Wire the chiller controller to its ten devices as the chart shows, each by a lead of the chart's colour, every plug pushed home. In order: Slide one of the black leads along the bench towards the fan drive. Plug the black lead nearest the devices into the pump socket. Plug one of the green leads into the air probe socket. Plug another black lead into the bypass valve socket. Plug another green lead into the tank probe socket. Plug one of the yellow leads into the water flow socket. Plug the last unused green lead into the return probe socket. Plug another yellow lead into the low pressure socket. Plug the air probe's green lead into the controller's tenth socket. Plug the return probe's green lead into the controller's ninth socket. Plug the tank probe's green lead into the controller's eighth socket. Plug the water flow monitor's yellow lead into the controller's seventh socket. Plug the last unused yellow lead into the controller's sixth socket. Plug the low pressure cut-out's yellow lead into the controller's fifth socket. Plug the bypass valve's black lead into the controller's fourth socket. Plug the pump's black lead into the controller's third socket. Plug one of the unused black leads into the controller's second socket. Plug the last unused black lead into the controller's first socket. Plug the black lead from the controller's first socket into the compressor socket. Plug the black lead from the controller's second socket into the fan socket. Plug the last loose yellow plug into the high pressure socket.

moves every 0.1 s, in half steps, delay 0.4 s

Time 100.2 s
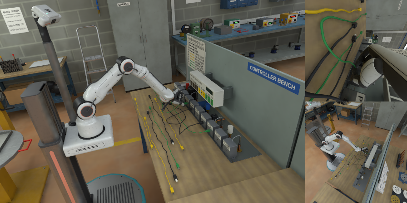C528 R549724636575564517478500598000t527552655i527575657m509563590r486559580l469559573e451602559

Rt498496500i499509500r500499507l501498509
Rt498495500i498508501m500502505r500500503
Ri499503501m500500503r500500503l500498504
Rl500500502
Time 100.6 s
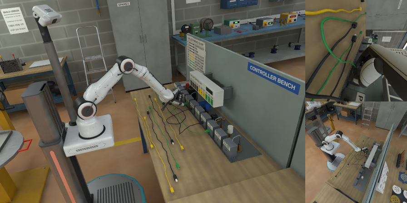C528 R549724636575564517479500598000t526554654i527577655m509562598r486558586l470557579e451602559

Ri500499500m500499502r500500503l500500501
R495490497t500501501r500499502
R489480496m500499502
R482468495
R478460493
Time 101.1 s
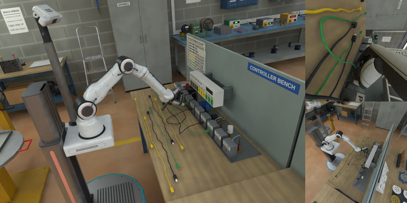C528 R549724636575564517479500598004t524549654i525585657m509563603r486558592l470555585e450602559

R470452489501504502500
R461446483504508502500t501497500i500502500
R452438470504514502500t500494500i499505500
R451436453504518505500
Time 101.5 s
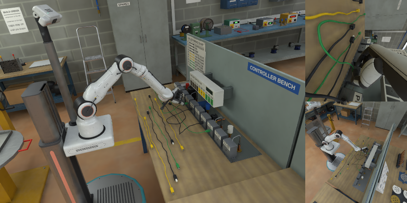C528 R546720635575564517478500598002t524550655i525585657m509562605r486557594l470555585e447597558

R462450429504524505500
R478472408502528506500
R487488397501532507500
R494494396499532508500
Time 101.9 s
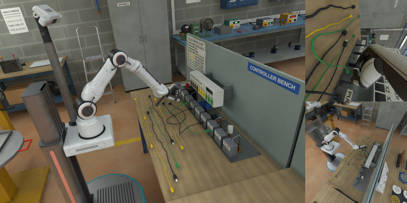C528 R537707631576564513486496599008t524546655i525588657m509562605r486557594l470555585e436584553

R494496393499532508500
R496496392500532506500
R497496394500534506500
R497496394500534506500
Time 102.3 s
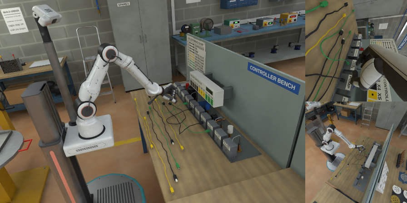C528 R532702611574568500506493600011t524544655i525589657m509562606r486557594l470555585e429576545

R496498395500534506500
R497498394500534506500
R497496394498534504500
R497496394498536504500
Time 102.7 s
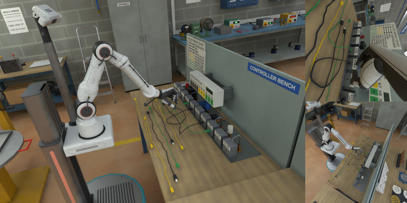C528 R531702588568571484530493595011t524544655i525589657m509562606r486557594l470555585e424571538

R497496394500536506500
R499498392500536506500
R499498392501536504500
R497500394501538504500
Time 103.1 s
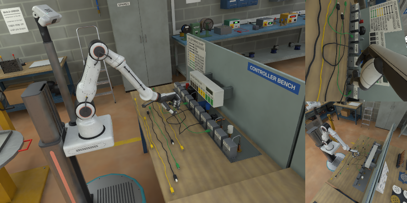C528 R530702565560574470551493585011t524544655i525589657m509562606r486557594l470555585e420568533

R497504394502538506500
R497510394502536506500
R497518394502536506500
R497524399502536509500
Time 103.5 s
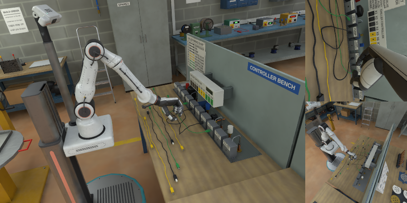C528 R529702541547578458572494569011t524544655i525589657m509562606r486557594l470555585e418567528

R497528415501532507500
R498526430502526506500
R496520450501518504500
R498512467500512503500
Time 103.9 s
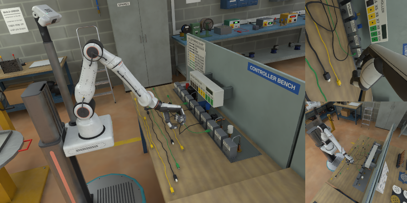C528 R527705518531581451588496548011t524544655i525589657m509562606r486557594l470555585e420568524

hold
R499500496
hold
hold
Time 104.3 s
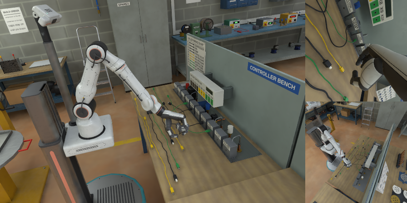C528 R526710505519584449595499532011t524544655i525589657m509562606r486557594l470555585e424569522

R500502500496502498500t500502500i500499500
R500508500493502498500
R503516500489504496500
R503524500483506496500
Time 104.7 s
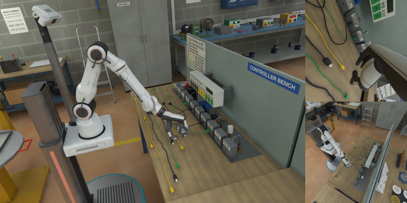C528 R526711504518584448595499531011t524544655i525589657m509562606r486557594l470555585e425570522

R504532499476508494500
R504536499472508492500
R503538500473508494500
R504536502476506494500
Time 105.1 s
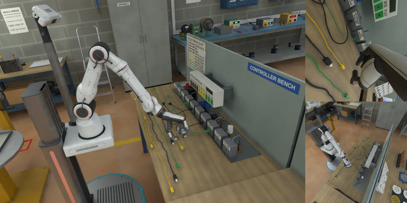C528 R527713504518580443596499528009t524545655i525589657m509562605r486557594l470555585e430572524

R503532500482504495500
R502528499489504496500
R499528498493502498500
R499526498
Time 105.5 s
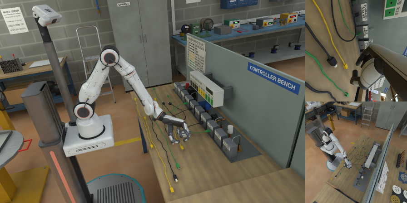C528 R528720503517568428597500522008t524546655i525589657m509562605r486557594l470555585e442581531

R497522500
R498516501
R498510501
R499502498
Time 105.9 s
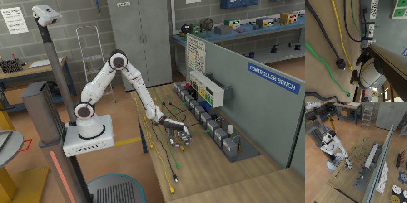C528 R528727502516561423598500520008t524546655i525589657m509562605r486557594l470555585e448588534

hold
R499498498
hold
R499500498
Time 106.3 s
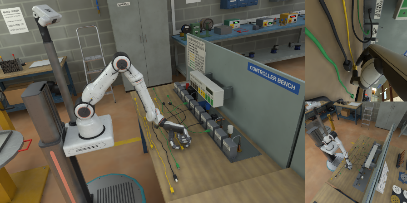C528 R528730503516561423598500520008t524546655i525589657m509562605r486557594l470555585e450590535

R499502498
R499502498
R497502500t500502500i500497500
Rt501504500i501495500
Ri501494500
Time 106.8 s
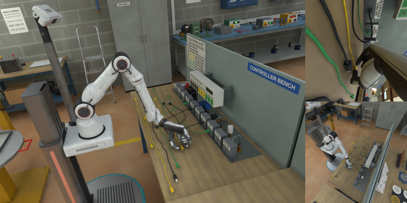C528 R528730502516561423598500520008t524546655i525589657m509562605r486557594l470555585e450590535

Rt501504499i501494499
R499502498i500494499
Rt500503500i500494500
Rt501502498i501496498m500500499l500500499
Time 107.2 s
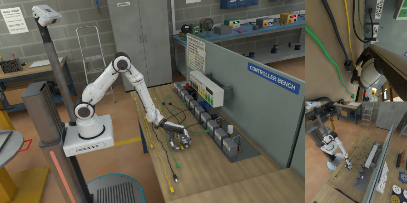C528 R528731503516561423598499520004t524548655i525585657m509562605r486557594l470555585e450590535

Rt502510495i502490494m500500496r500501497l501501497
R496504498t503517490i504483489m500499495r500500496l501501496
Rt502518491i503483490m500500495r500500496l501501496
Rt502519491i503481490m500500495r500500496l501501496
